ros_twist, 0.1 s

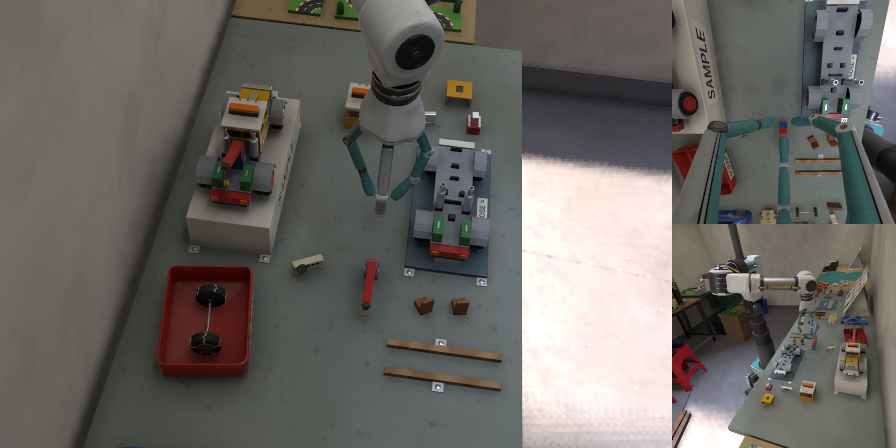R 574 -166 129, 0 -1 -100, -96 26 0, 27, tips 0 -20 199, 17 10 200, -18 10 199. Camera 372 553 1016, 22 -58 -79, -92 -39 3

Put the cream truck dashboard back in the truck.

twist: {linear: {x: 0.134, y: 0.124, z: -0.125}, angular: {x: 0.03, y: -0.01, z: -0.03}}
gripper: {position: 0.027}
thumb: {thumb_x: 0.000, thumb_y: 0.000, thumb_z: 0.000}
index: {index_x: 0.000, index_y: 0.000, index_z: 0.000}
middle: {middle_x: 0.000, middle_y: 0.000, middle_z: 0.000}
